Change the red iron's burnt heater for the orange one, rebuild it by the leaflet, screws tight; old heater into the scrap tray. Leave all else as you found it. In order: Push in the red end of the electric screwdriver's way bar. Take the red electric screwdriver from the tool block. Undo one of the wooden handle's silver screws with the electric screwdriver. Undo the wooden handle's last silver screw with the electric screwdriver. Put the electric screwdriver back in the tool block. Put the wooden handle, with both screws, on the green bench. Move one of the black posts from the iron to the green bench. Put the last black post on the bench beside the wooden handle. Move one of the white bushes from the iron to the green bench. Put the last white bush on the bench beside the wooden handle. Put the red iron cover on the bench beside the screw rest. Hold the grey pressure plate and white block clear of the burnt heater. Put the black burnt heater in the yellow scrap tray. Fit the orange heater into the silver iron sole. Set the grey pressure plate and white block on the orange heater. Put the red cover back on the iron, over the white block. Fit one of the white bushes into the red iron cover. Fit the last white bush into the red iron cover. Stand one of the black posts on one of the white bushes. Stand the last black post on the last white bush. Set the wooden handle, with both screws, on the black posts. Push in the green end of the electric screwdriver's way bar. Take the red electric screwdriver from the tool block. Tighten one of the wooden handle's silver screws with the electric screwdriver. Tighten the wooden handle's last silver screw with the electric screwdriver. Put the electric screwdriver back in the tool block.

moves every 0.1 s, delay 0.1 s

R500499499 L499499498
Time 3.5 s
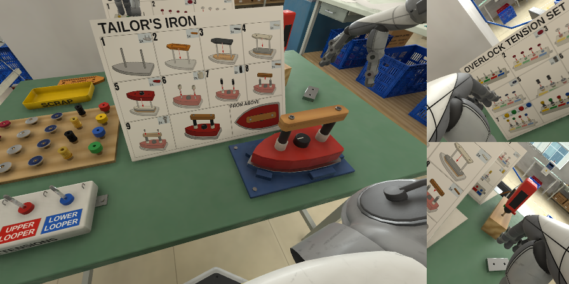C547 R583557358500600500459500591104t509490633i525612635m507613635r489613631e625492257 L456532378500600500541500409104t509510633i525388635m507387635r489387631e411501290 E475547

E510498
R499499498 E535492
E568485
E595480
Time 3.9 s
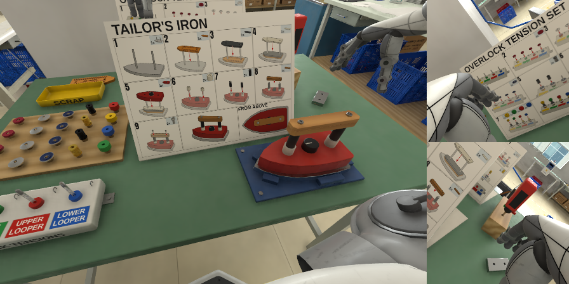C546 R593557351500600500466500594104t509490633i525612635m507613635r489613631e627493247 L468532380500600500534500406104t509510633i525388635m507387635r489387631e416502296 E480546

E604478
E593480
E563487
hold
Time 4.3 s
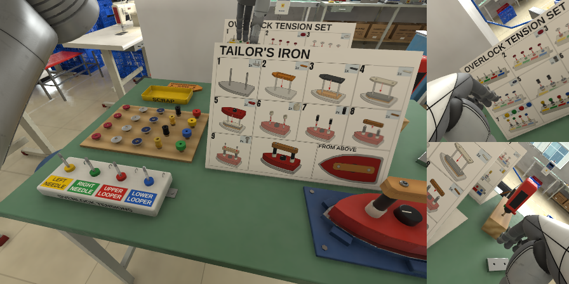C541 R635560303500600500507500600104t509490633i525612635m507613635r489613631e624495193 L532534380500600500493500400104t509510633i525388635m507387635r489387631e451504324 E504541

L499499499
hold
hold
hold
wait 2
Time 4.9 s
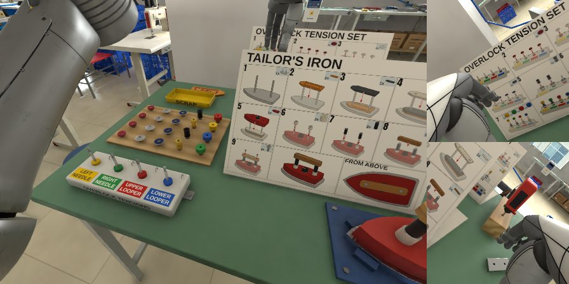C540 R640560292500600500515500599104t509490633i525612635m507613635r489613631e621495184 L544535377500600500486500401104t509510633i525388635m507387635r489387631e458504327 E508540

R499497499 L499497499
R499494499e502496502 L499494499e502496500
R499490499e502491502 L499490499e502492501
R499486499e502486502 L498486499e501488501
R499482499e502483502 L498483499e502484501
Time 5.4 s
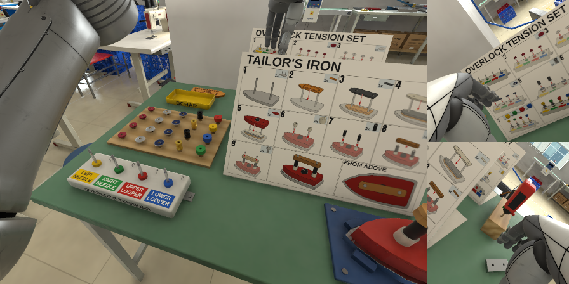C540 R640560292500600500515500599104t509490633i525612635m507613635r489613631e621495184 L544535377500600500486500401104t509510633i525388635m507387635r489387631e458504327 E508540

R499478499e502480502 L499479499e502480500
R499475499e501479502 L499475498e503478499
R499472499e500479502 L499472498e504478499
R499475499e501480502 L498475499e503480500
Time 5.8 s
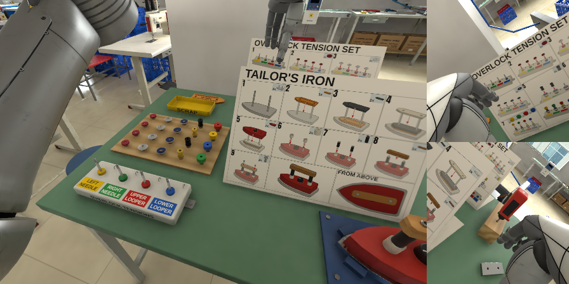C540 R640559292500600500515500599104t509490633i525612635m507613635r489613631e621494184 L544534377500600500486500401104t509510633i525388635m507387635r489387631e459502327 E508540

R499477499e502480502 L499477499e502480500
R499479499e502480502 L499479499e502480500
R499478499e502480502 L499478499e502480500
R498479499e502480502 L498479499e502481501
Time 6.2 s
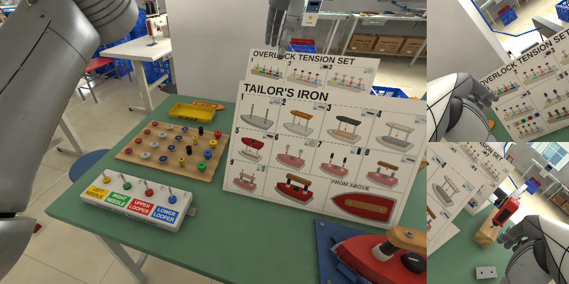C540 R640558292500600500515500599104t509490633i525612635m507613635r489613631e621494184 L544533377500600500486500401104t509510633i525388635m507387635r489387631e459502327 E508540

R498479499e502480502 L498479499e502481501
R499478499e502479502 L498478499e502480500
R499478499e502479502 L499478499e502480500
R499477499e502479502 L499478499e503480500
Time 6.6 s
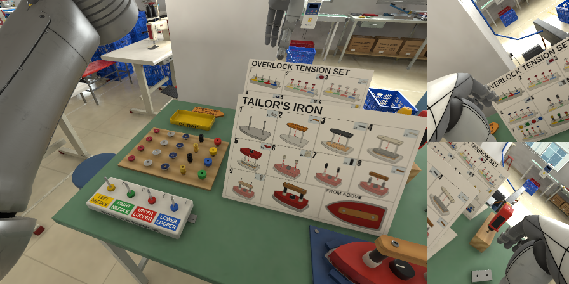C540 R640558292500600500515500599104t509490633i525612635m507613635r489613631e621494184 L544533377500600500486500401104t509510633i525388635m507387635r489387631e459502327 E508540

R499478499e502479502 L499479499e502480500
R499477499e502479502 L498477499e502479500
R498478499e502479502 L498478498e502480500
R498478499e502479502 L499478498e502480500
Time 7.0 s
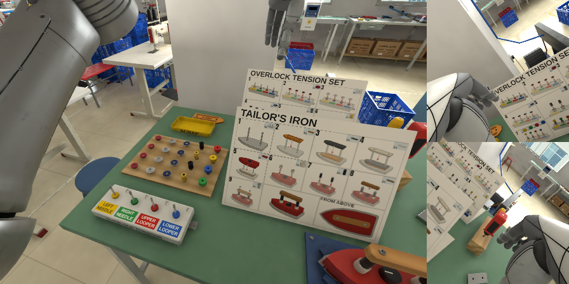C540 R640558292500600500515500599104t509490633i525612635m507613635r489613631e621494184 L544533377500600500486500401104t509510633i525388635m507387635r489387631e458502327 E508540

R499479499e502479502 L499479499e502481501
R499478499e502479502 L499478499e502480500
R499477499e502479502 L498477499e502480500
R499477499e502479502 L498477499e502480500
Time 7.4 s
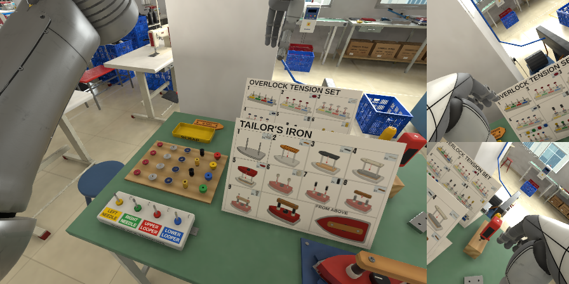C540 R640558292500600500515500599104t509490633i525612635m507613635r489613631e621494184 L544533377500600500486500401104t509510633i525388635m507387635r489387631e458502327 E508540

R498477499e502479502 L498478499e502480500
R498478499e502480502 L498478499e502480500
R499479499e502480502 L499479499e502481500
R499479499e502480502 L499479498e503481500
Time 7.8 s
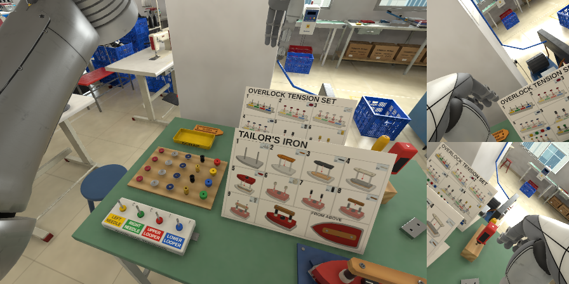C540 R640558292500600500515500599104t509490633i525612635m507613635r489613631e621495184 L544533377500600500486500401104t509510633i525388635m507387635r489387631e458503327 E508540

R499478499e502480502 L499479498e502481500
R499479498e502480502 L498479499e502481501
R498478498e502479502 L498477499e502480500
R498477499e502479502 L498477499e502480500
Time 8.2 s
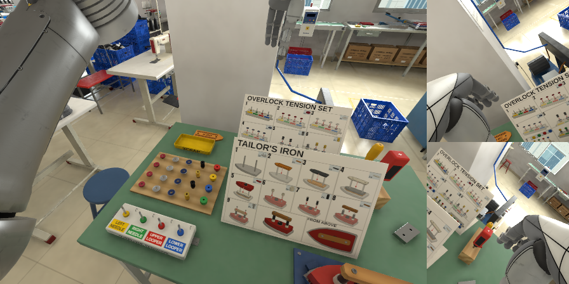C540 R640558292500600500515500599104t509490633i525612635m507613635r489613631e621494183 L544533377500600500486500401104t509510633i525388635m507387635r489387631e458502327 E508540

R498479499e503480503 L498480499e502481501
R499483499e504480503 L498484499e501482502
R499488499e503485503 L499488499e501487502
R499492499e502491503 L499492499e502493501
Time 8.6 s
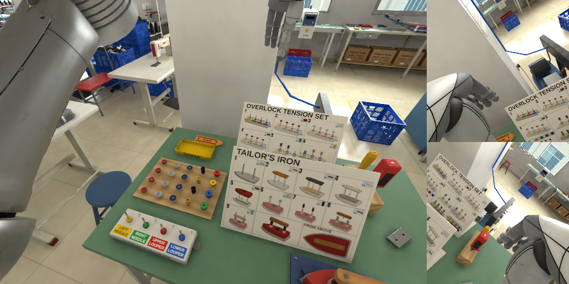C540 R640560292500600500515500599104t509490633i525612635m507613635r489613631e621495184 L544535377500600500486500401104t509510633i525388635m507387635r489387631e458504327 E508540

R498496499e502498502
L498498498
L498498498
hold
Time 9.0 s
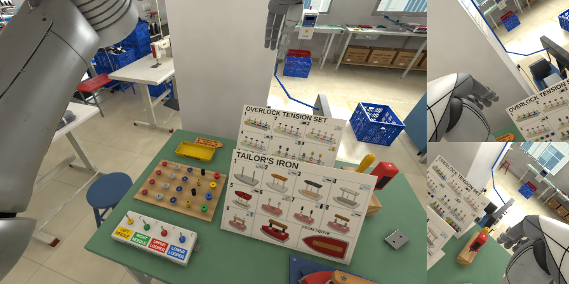C540 R640560292500600500515500599104t509490633i525612635m507613635r489613631e621495184 L544535377500600500486500401104t509510633i525388635m507387635r489387631e458504327 E508540

hold
hold
B498496499
B496490497
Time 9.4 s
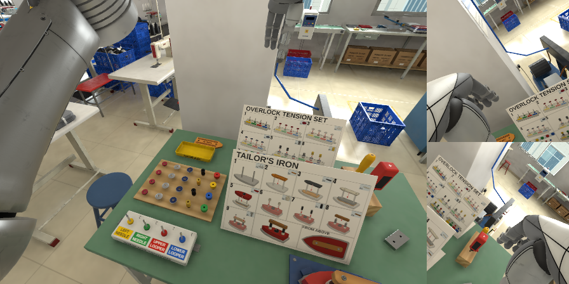C540 R640560292500600500515500599104t509490633i525612635m507613635r489613631e621495184 L544535377500600500486500401104t509510633i525388635m507387635r489387631e458504327 E508540

B492482495
B489474493
B485467492
B483460490
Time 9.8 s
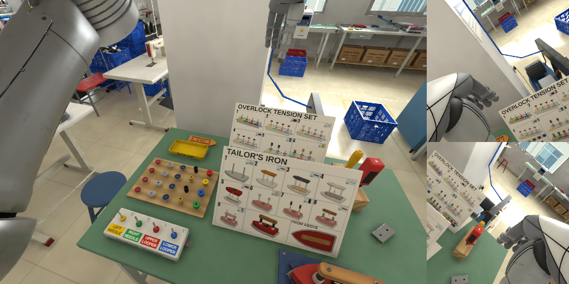C540 R641560292500600500515500599104t509490633i525612635m507613635r489613631e621495184 L544535376500600500486500401104t509510633i525388635m507387635r489387631e457504327 E508540

B480454488
B478450487
B476447486
B475444485
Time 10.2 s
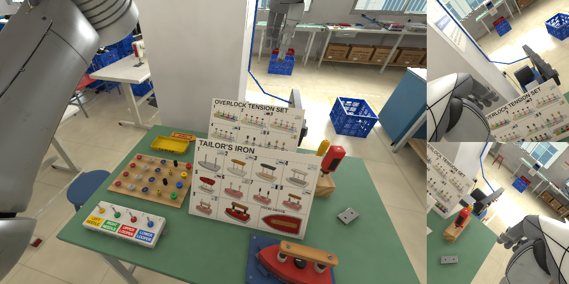C540 R641560292500600500515500599104t509490633i525612635m507613635r489613631e619495185 L544535376500600500486500401104t509510633i525388635m507387635r489387631e455504328 E508540

B474442484
B474441484
B474441484
B474442485
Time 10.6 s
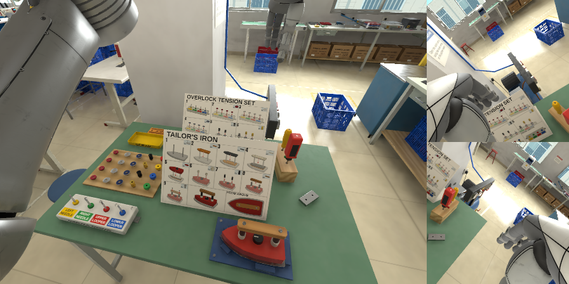C540 R640560292500600500515500599104t509490633i525612635m507613635r489613631e618495186 L544535377500600500486500401104t509510633i525388635m507387635r489387631e454504329 E508540

B476446486
B478451487
B480454488
B483460489
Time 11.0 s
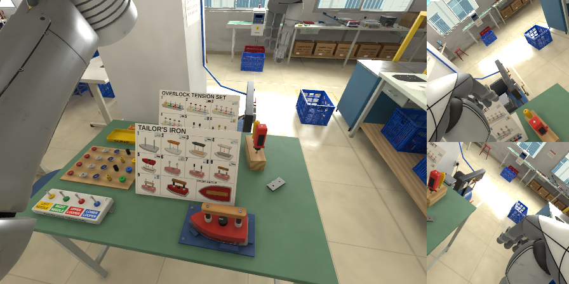C540 R640560292500600500515500599104t509490633i525612635m507613635r489613631e618495186 L543535377500600500486500401104t509510633i525388635m507387635r489387631e454504329 E508540

B485467491
B488474493
B492481495
B496489497
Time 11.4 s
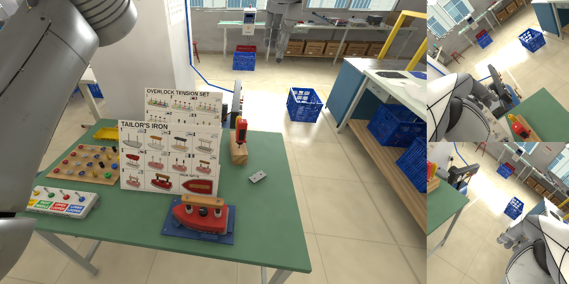C540 R640560292500600500515500599104t509490633i525612635m507613635r489613631e619495185 L543535377500600500486500401104t509510633i525388635m507387635r489387631e455504328 E508540

hold
hold
hold
hold
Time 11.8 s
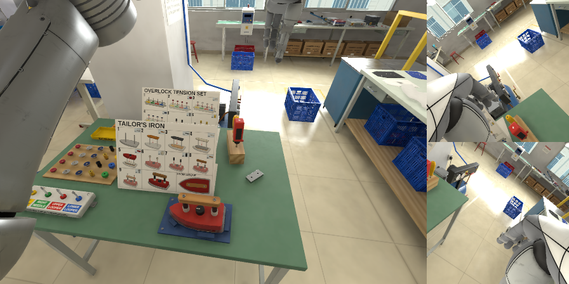C540 R640560292500600499515500599104t509490633i525612635m507613635r489613631e622495183 L543535377500600500486500401104t509510633i525388635m507387635r489387631e458504327 E508540

hold
hold
hold
hold
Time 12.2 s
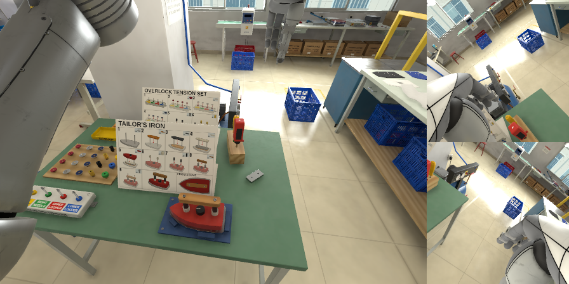C540 R640560292500600500515500599104t509490633i525612635m507613635r489613631e621495184 L544535377500600500486500401104t509510633i525388635m507387635r489387631e458504327 E508540

hold
hold
L499499498
L501500496499500498500
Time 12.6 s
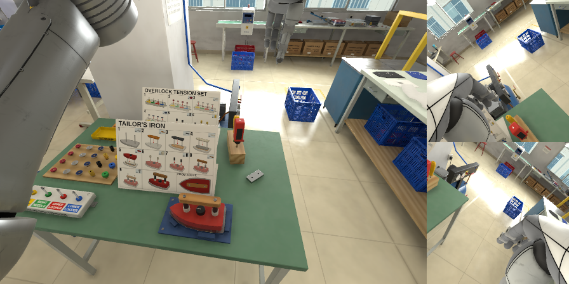C540 R640560292500600500515500599104t509490633i525612635m507613635r489613631e621495183 L544535377500600500486500401104t509510633i525388635m507387635r489387631e458504327 E508540

L504502493497500495500
L507505490494500491500
L511507486491499486500e493508505
L514506481487498482500e491510506
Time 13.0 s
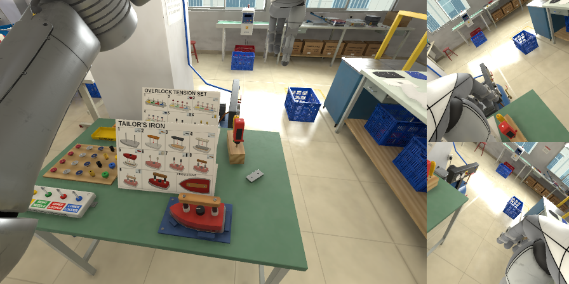C540 R640560292500600500515500599104t509490633i525612635m507613635r489613631e621495184 L548537373513599491486493401104t509510633i525388635m507387635r489387631e456507329 E508540

L517504475483498479500e489515508
L518500471479496475500e486519510
L518495467474494472500e483522511
L516487465469492470500e480525511
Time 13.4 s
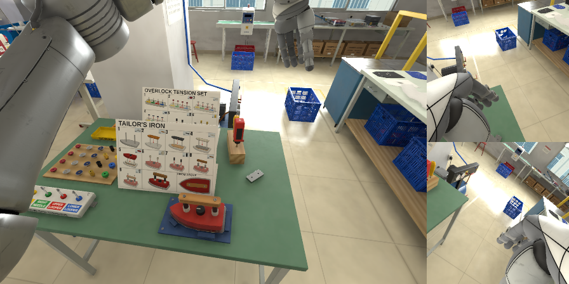C540 R640560292500600500515500599104t509490633i525612635m507613635r489613631e621495184 L557537362541586469485473405104t509510633i525388635m506387635r489387631e451511331 E508540

L512479465463490469500e478528511
L505469467456488468500e476531511
L497460473450487469500e472533509
L488453482444486471500e470535507
